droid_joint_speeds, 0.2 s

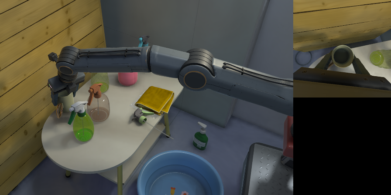R joints -6 73 30 -16 59 -137, 1087 35 443, 34 -21 -92, -51 -86 1, 73. Torso joints 188. Camera 494 827 1337, 21 -70 -68, -94 -33 5

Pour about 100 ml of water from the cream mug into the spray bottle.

[0.02, -0.11, -0.07, 0.09, 0.17, 0.00, 0.51, 0.000]
